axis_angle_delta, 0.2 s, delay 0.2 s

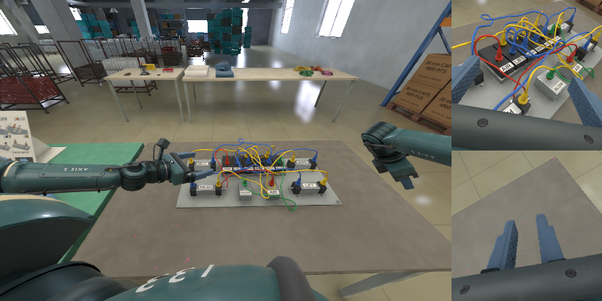R 596 -414 203, 1 -71 -70, -100 -3 1, 24. L 449 243 211, 80 -49 -35, -52 -86 0, 108. Base. Head 19 39. Camera 110 28 586, 73 25 -63, 33 -94 0

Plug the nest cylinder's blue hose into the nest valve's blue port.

right position: 0.0 0.0 0.0; rotation: -1.00 0.07 -0.06 0.1
left position: -2.3 2.4 -0.4; rotation: -0.25 -0.42 -0.87 3.6
base: 0.0 0.0 0.0
